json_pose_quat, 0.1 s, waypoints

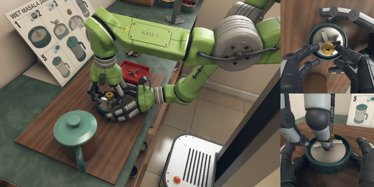R 485 245 40, 90 36 -26, 37 -93 -1, 126, tips 18 -73 147, 18 70 148, -18 56 145, -18 -51 146. L 492 264 76, 1 0 -100, -98 -22 -1, 33, tips 18 24 147, 18 -24 147, -18 -24 146, -18 24 146. Base. Camera 262 664 568, 20 -67 -71, -93 -35 7
{"right": {"position": [0.485, 0.245, 0.040], "rotation": [0.117, -0.782, -0.145, -0.595], "gripper": 0.126, "thumb": [0.018, -0.073, 0.147], "index": [0.018, 0.070, 0.148], "middle": [-0.018, 0.056, 0.145], "ring": [-0.018, -0.051, 0.146]}, "left": {"position": [0.492, 0.264, 0.076], "rotation": [0.001, -0.781, 0.625, -0.003], "gripper": 0.033, "thumb": [0.018, 0.024, 0.147], "index": [0.018, -0.024, 0.147], "middle": [-0.018, -0.024, 0.146], "ring": [-0.018, 0.024, 0.146]}, "base": [0.000, 0.000, 0.000]}

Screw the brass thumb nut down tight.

{"right": {"position": [0.484, 0.243, 0.033], "rotation": [0.112, -0.781, -0.149, -0.596], "thumb": [0.018, -0.073, 0.148], "middle": [-0.018, 0.031, 0.145], "ring": [-0.018, -0.028, 0.145]}, "left": {"position": [0.482, 0.257, 0.075], "rotation": [-0.002, -0.956, 0.293, 0.000], "gripper": 0.032, "middle": [-0.018, -0.023, 0.146], "ring": [-0.018, 0.023, 0.146]}}
